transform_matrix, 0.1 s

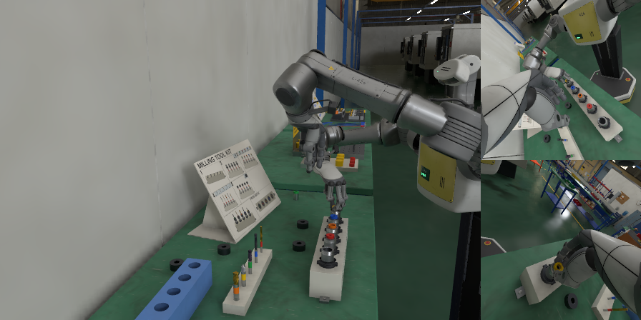R 468 22 132, -3 5 -100, -25 97 6, 12, tips 16 36 133, 26 66 135, 6 63 134, -11 47 60. L 609 262 341, 0 0 -100, 51 86 0, 32, tips 15 -27 134, 26 -75 136, 7 -75 135, -11 -43 71. Base. Camera 884 1272 627, -9 -96 -25, -100 10 -2
right matrix: -0.969 -0.246 -0.026 0.468 -0.247 0.968 0.050 0.022 0.013 0.055 -0.998 0.132; gripper: 0.012; thumb: 0.016 0.036 0.133; index: 0.026 0.066 0.135; middle: 0.006 0.063 0.134; ring: -0.011 0.047 0.060
left matrix: -0.860 0.511 0.001 0.609 0.511 0.860 -0.002 0.262 -0.002 -0.001 -1.000 0.341; gripper: 0.032; thumb: 0.015 -0.027 0.134; index: 0.026 -0.075 0.136; middle: 0.007 -0.075 0.135; ring: -0.011 -0.043 0.071
base: 0.000 0.000 0.000

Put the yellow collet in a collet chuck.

right matrix: -0.969 -0.246 -0.026 0.468 -0.247 0.968 0.050 0.022 0.013 0.055 -0.998 0.131; gripper: 0.000; thumb: 0.016 0.036 0.134; index: 0.026 0.067 0.135; middle: 0.006 0.064 0.134; ring: -0.011 0.046 0.060
left matrix: -0.860 0.511 0.001 0.609 0.511 0.860 0.000 0.262 -0.001 0.000 -1.000 0.341; thumb: 0.014 -0.027 0.134; index: 0.026 -0.076 0.136; middle: 0.007 -0.074 0.135; ring: -0.011 -0.043 0.070
